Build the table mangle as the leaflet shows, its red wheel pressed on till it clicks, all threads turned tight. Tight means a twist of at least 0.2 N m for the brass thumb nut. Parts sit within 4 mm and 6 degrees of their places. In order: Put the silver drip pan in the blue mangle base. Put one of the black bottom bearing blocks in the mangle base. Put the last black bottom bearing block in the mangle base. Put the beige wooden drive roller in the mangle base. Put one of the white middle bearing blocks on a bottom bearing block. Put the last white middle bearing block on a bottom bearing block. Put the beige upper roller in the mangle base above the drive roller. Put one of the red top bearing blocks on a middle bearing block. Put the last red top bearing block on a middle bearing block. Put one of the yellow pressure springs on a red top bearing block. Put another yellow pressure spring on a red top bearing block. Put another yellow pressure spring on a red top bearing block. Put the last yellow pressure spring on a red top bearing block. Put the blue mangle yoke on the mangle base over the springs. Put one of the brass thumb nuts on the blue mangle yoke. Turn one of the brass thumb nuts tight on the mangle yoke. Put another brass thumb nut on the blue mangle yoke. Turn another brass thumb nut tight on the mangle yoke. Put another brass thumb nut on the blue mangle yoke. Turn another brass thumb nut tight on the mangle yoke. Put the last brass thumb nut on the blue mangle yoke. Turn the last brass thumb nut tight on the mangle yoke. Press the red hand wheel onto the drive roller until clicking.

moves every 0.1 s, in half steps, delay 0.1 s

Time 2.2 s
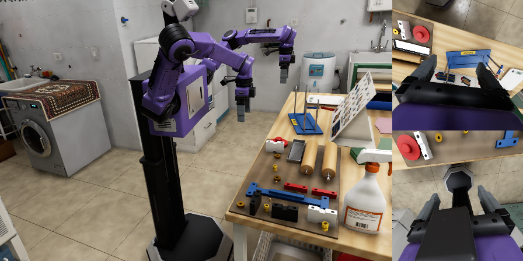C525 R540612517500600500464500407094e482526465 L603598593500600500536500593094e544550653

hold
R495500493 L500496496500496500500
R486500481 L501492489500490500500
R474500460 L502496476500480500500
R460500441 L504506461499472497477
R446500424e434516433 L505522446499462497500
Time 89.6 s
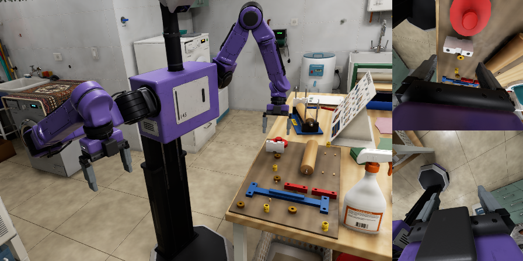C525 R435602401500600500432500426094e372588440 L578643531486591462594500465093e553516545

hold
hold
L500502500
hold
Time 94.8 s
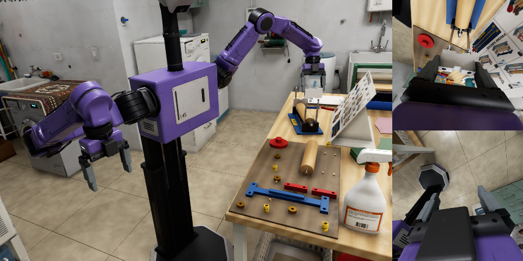C525 R435602401500600500432500426094e372588440 L633610574495591460599500488079e567523565

L499522502
L500522500
L500522500
L500522500
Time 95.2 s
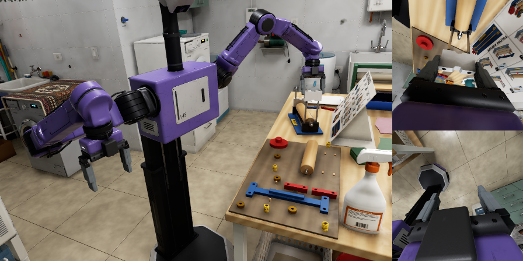C525 R435602401500600500432500426094e372588440 L633613574495591460599500488079e568524565

L500522500
hold
L500508500
hold
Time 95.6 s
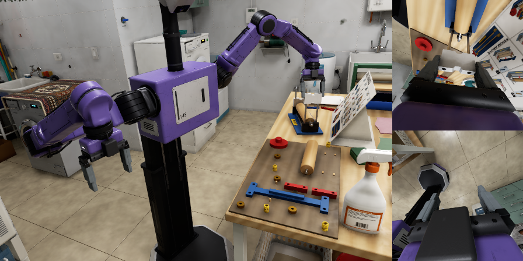C525 R435602401500600500432500426094e372588440 L633617574495591460599500488079e570525566

hold
hold
L500514500
L500530500e513514498
L500556500e522524498
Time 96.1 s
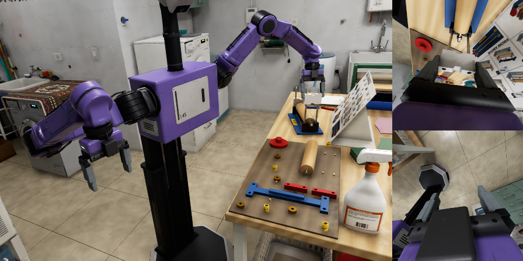C525 R435602401500600500432500426094e372588440 L633618574495591460599500488079e570525566

L500576500e530532500
L500594500e537540504
L499602502e539546508
L500592500e535544508
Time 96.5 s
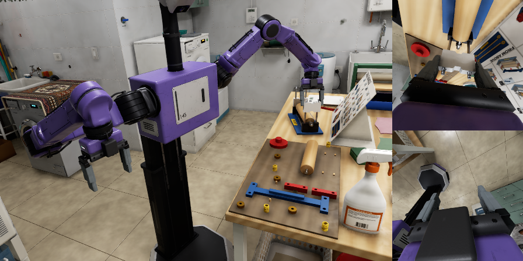C525 R435602401500600500432500426094e372588440 L633630574495591460599500488079e574530566

L499574502e528538507
L500550500e518526505
L500532500e512518502
hold
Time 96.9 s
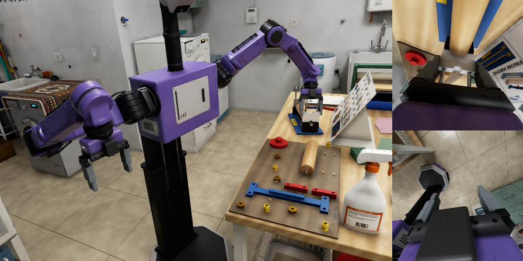C525 R435602401500600500432500426094e372588440 L633642574495591460599500488079e579536567

L500508500498500499510
hold
hold
hold
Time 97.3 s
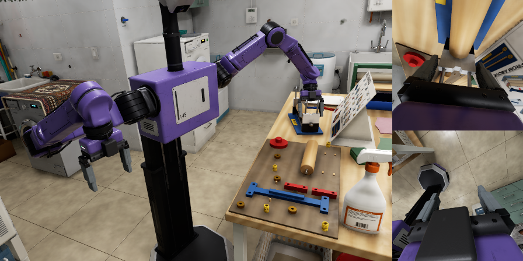C525 R435602401500600500432500426094e372588440 L633643574495591459599500488089e580538568

hold
hold
L500482500
L499460502
L500428500
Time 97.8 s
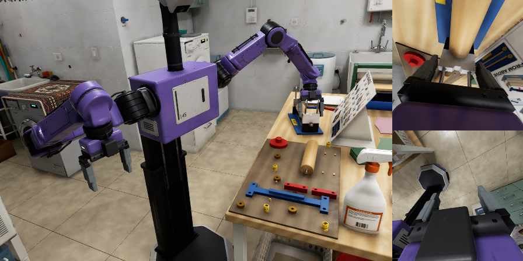C525 R435602401500600500432500426094e372588440 L633642574495591459599500488089e580537568

L498402499503500499500e463450484
L495380493504502500500e453442474
L492370482508506498475e444438460
L482384451513512498500
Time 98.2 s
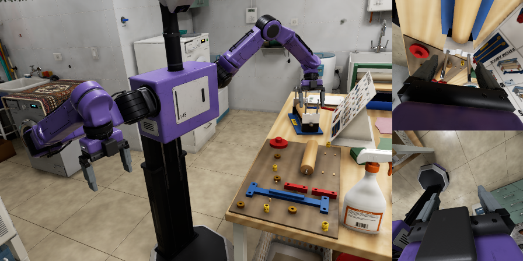C525 R435602401500600500432500426094e372588440 L633627574495592460599499487089e574530566

L470408419517516498500
L457438389522518498500
L450462372523518497500e425468387
L448486363524520495500
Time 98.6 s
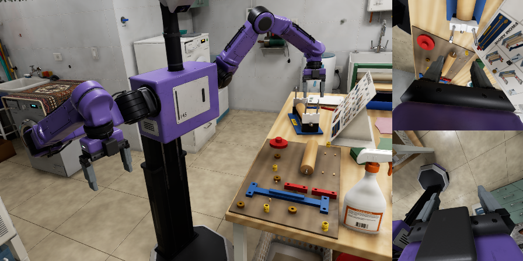C525 R435602401500600500432500426094e372588440 L629613561494595470598499480064e564521555

L450504364524520495500
L451518365524520495500
L452528368524518495500e434516397
L453540371523518492500e440520410
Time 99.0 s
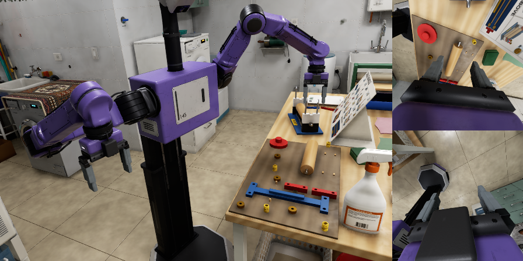C525 R435602401500600500432500426094e372588440 L621613540495598483595500469064e553519537

L454554373521518491500e453518433
L458574387521518491500e477516460
L466592405517516494500e502518476
L478600437512512495500e526522490
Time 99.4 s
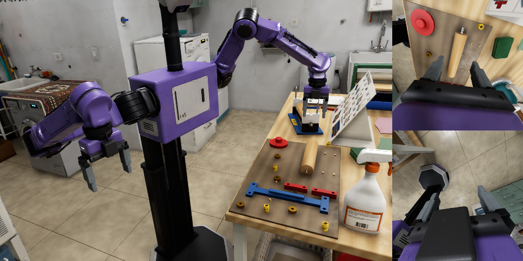C525 R434602401500600500432500426094e372588440 L614622520498600496592500460064e545522524

L490596465
L497580485
L498560495
L498536499
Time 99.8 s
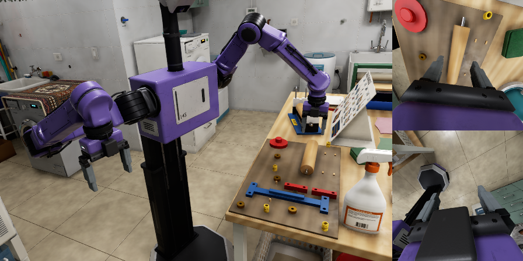C525 R435602401500600500432500426094e372588440 L613636514500600500590501457064e549526522

L499520502
hold
L500504500
L500502500
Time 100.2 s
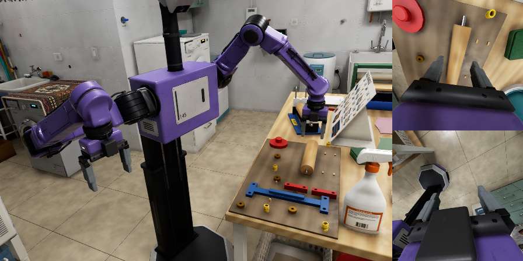C525 R435602401500600500432500426094e372588440 L612640514500600500590500457064e552527522

hold
hold
L494506490
L488516477
L479536459
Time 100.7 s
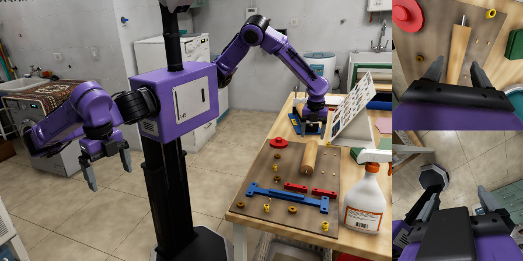C525 R435602401500600500432500426094e372588440 L612640514500600500590500457064e552528522

L475556450
L479576456
L486590472e526552469
L495584488e529550477
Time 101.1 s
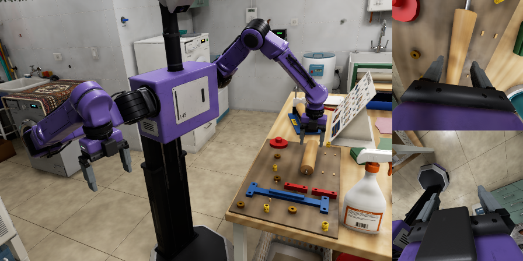C525 R435602401500600500432500426094e372588440 L609648507500600500590500457064e553532518

L499568497
L500546500
L500528500
hold
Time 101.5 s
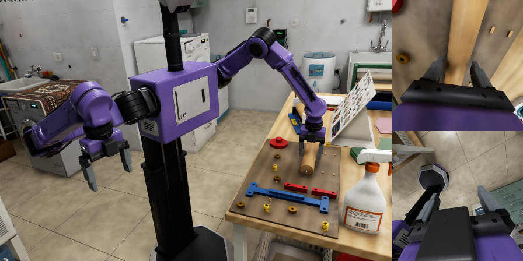C525 R435602401500600500432500426094e372588440 L609659505500600500590500456064e557539515

hold
hold
L499502502500500500475
hold
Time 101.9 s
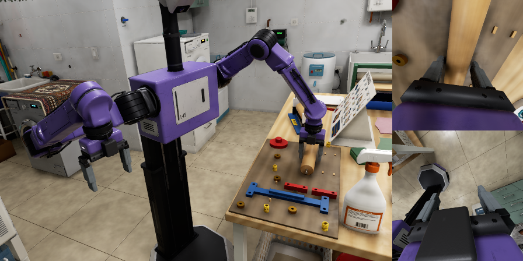C525 R435602401500600500432500426094e372588440 L608661505500600500590500457064e558540515

hold
L500500500
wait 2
L500482500
L500462500
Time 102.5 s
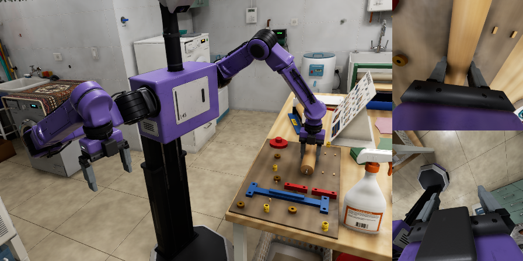C525 R435602401500600500432500426094e372588440 L608661505500600500590500457049e558540515

L503428504500496500500
L502400508500494500500e455444516
L504376521500492500500e449432526
L508364532500490500500e454424545
